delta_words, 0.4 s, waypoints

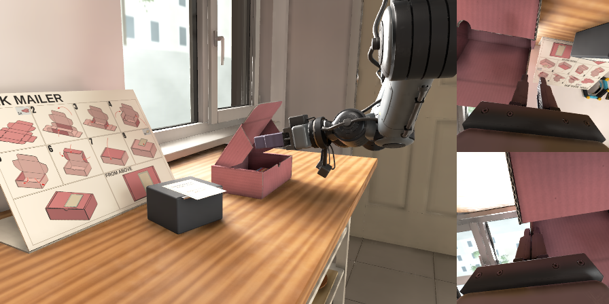R 139 188 1071, -88 23 42, -42 2 -91, 6. L 83 146 845, -85 22 48, -49 -3 -87, 22. Base. Camera 1034, 0 20 98, 100 0 0

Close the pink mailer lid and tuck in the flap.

R down 1 near 1 tipaway 0 close 6 L left 9 up 15 away 3 tipnear 6 cw 7 open 38 B500500500
